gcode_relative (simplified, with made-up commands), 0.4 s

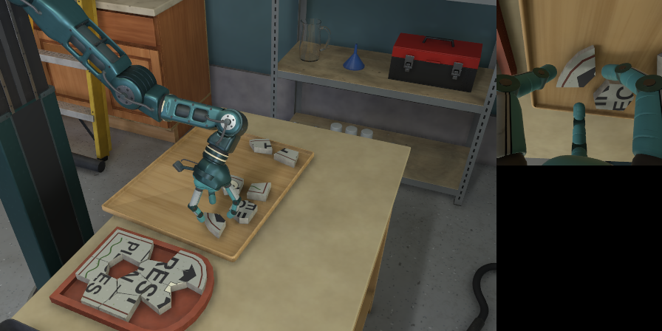R 554 -13 66, 1 0 -100, 39 92 0, 67, tips 0 -42 153, 36 21 153, -36 21 153. Base. Camera 1062 -829 899, -36 72 -59, 90 44 -2

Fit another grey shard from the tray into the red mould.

G91 G1 X0.1 Y0.1 Z-1.1 A0.1 B0.1 C-0.4 S67.2
